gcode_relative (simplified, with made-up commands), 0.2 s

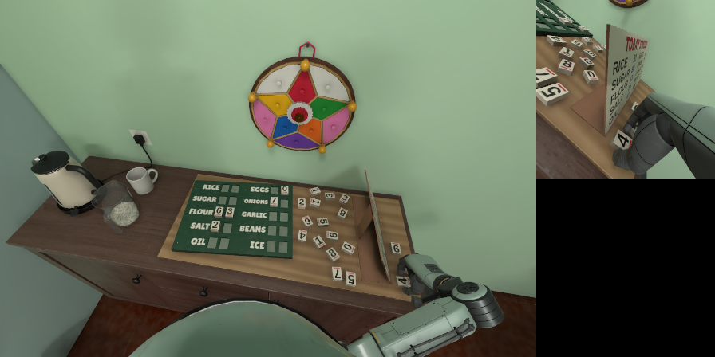R 236 -516 35, 1 -1 -100, 94 -34 1, 22, tips 20 28 149, 20 85 150, 8 52 89, -13 48 80. Base. Head -16 49. Camera 105 -22 832, 63 -19 -75, -28 -96 0

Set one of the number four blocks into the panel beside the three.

G91 G1 X0.0 Y0.0 Z0.0 A0.0 B0.0 C0.0 S15.5
M100 (thumb) 0.1 6.0 -0.1
M100 (index) 0.0 -3.2 0.6
